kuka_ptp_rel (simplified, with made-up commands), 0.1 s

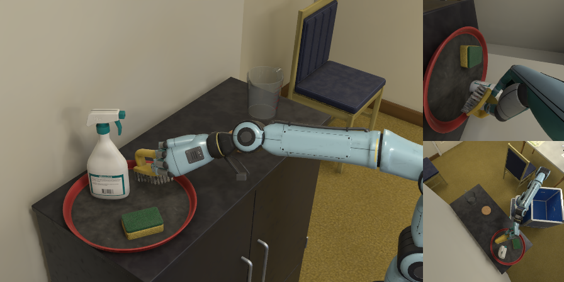R joints -64 -10 3 104 33 20 -105, 517 572 125, 71 48 -52, -55 83 2, 9, tips 20 37 148, 18 74 149, 8 53 75, -12 51 66, -26 50 60. Camera -575 611 986, 80 -12 -59, -13 -99 2

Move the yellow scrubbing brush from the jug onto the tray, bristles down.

PTP_REL {A1 -0.49, A2 -1.13, A3 0.96, A4 1.27, A5 2.04, A6 -1.73, A7 -2.25}
GRIP(0.0)
